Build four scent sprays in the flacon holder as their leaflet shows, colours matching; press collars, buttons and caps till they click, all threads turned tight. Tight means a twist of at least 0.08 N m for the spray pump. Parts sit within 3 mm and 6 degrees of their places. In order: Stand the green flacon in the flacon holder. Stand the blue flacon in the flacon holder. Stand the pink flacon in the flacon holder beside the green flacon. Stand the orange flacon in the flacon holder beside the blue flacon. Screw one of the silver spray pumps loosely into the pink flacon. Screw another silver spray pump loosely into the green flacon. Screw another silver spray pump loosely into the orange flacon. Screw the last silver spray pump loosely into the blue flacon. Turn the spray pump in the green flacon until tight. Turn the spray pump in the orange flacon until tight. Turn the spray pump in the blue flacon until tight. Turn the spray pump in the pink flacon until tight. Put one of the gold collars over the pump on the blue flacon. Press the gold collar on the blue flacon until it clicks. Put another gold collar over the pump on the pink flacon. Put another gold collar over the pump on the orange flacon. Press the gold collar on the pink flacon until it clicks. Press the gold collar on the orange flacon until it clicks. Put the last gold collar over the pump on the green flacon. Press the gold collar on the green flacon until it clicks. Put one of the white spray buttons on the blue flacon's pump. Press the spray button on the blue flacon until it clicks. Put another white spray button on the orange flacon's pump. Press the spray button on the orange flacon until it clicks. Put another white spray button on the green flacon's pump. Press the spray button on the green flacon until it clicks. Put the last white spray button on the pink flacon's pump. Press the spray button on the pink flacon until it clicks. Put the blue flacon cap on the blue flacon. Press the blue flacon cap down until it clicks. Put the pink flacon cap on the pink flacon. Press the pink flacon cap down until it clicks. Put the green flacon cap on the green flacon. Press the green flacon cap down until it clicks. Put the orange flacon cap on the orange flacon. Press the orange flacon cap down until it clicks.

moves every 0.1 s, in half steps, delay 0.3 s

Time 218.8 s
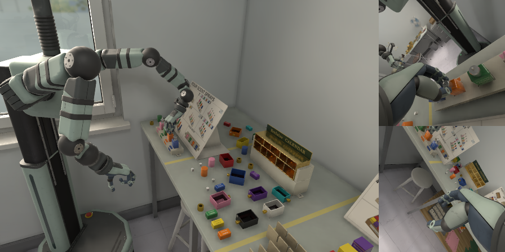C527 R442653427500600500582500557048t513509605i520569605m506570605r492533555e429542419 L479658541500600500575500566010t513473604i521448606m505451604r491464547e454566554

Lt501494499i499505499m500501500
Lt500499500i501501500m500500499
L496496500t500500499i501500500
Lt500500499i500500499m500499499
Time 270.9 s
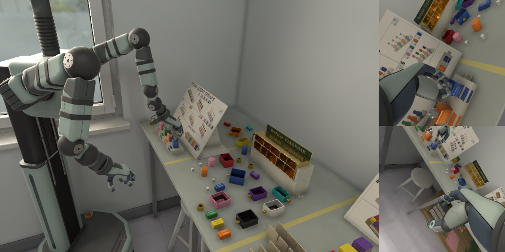C527 R442653427500600500582500557048t513509605i520569605m506570605r492533555e429542419 L486658525500600500400500509012t513473604i520449605m505449604r491466550e447541539

L500498502498600500500
L500500500498600500500
L500500500498598500500t501483494i498511496m500506498r500499499
L498498500500598500500t501484494
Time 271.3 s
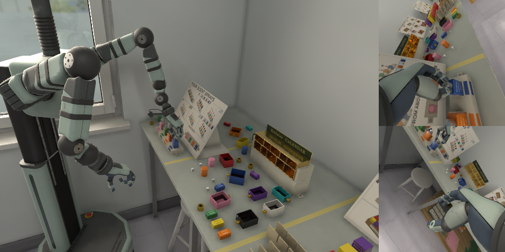C527 R442653427500600500582500557048t513509605i520569605m506570605r492533555e429542419 L486657525500600500429500571011t513472604i520449606m504449604r491465548e449545551

L498500500500596500500t501485495i498510496m501505498
L498500498500596500500t500488496i498509497m501504498
L498500500498598500500t499491497i498507497m500503499
L496500498498598500500t498489496i498509497m500503499
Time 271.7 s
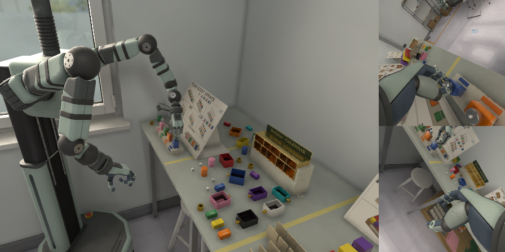C527 R442653427500600500582500557048t513509605i520569605m506570605r492533555e429542419 L486657525500600500493500600011t513472604i520449606m504449604r491464547e452555552

L496500500500598500500
L498500498500596498500t497485494i498512496m500504498e500592496
L498500500500594498500t497486495i499511496m500503499
L496498500500582500500t497484495i498513496m500503499
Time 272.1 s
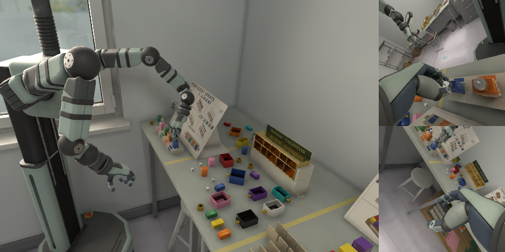C527 R442653427500600500582500557048t513509605i520569605m506570605r492533555e429542419 L486658525499600499552501585011t516473604i520448606m505449604r491464546e454567552

L494498501502566500500t498487495i498514495m500501499
L494498501502538500500m500502498
L496500502500514500500t505494498i499507498m501500500
Lt505494499i499508498m500502500
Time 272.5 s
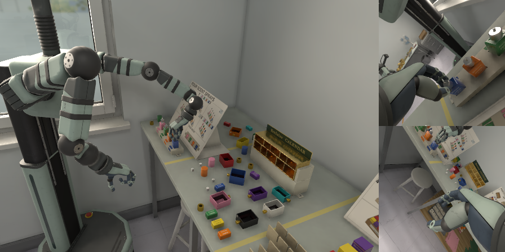C527 R442653427500600500582500557048t513509605i520569605m506570605r492533555e429542419 L487658524500600499596501529006t510469603i520448606m505453603r491464546e453584548

L499498506t504492497i499509497m500504499
Lt504495498i499508497m500503499
Lt503498500i499507498m500502500
Lt503501501i499505499m500501501
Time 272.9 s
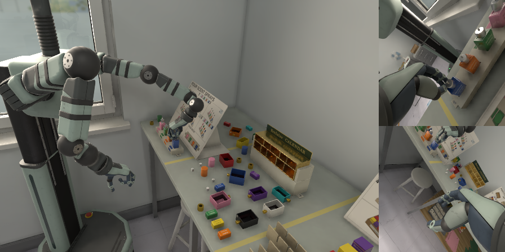C527 R442653426500600500582500557048t513509605i520569605m506570605r492533555e429542419 L486658524499600499598501518000t510462600i520452605m505453603r491464546e453585546

Lt503504502i499502499m500498501r500501502
L499498506t502511503i500495500m500493501r500502505
Lt502517503i500490500m500489501
L501498506502496498500t503518503i500489500m500490501r501502506
L499498506502478500500t503514502r500501505
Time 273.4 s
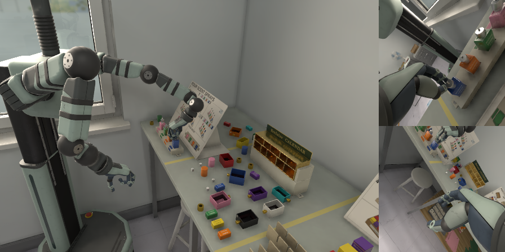C527 R442653426500600500582500557048t513509605i520569605m506570605r492533555e429542419 L486658524499600499598501518000t510464601i520451605m505451604r491465549e453584546

L496498504500456500500t501506500i500497500
L496500504500432500500t500501500
L496500504500416500500
L494498503500406500500t500499500
